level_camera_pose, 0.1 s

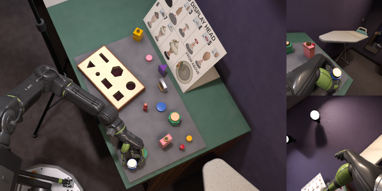R -113 1076 -40, 31 3 95, 92 -28 -28, 96, tips 15 -12 123, 21 106 124, 4 106 125, -13 107 122, -28 104 102. L 7 1437 268, -3 64 -76, -100 -1 4, 22, tips 15 -19 124, 16 -69 125, 6 -43 72, -10 -40 64, -21 -39 58. Base. Camera 1486, 3 93 36, 100 -3 0
R472769240531503595592472472096t500500500i500500500m500500500r500500500l500500500 L502859317497564424400499504022t500500500i500500500m500500500r500500500l500500500 B500500500

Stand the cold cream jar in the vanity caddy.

R472769240531503595592472471096 L502858317497564424400499504007t501483496i502516495m500500497r500500497l501500497
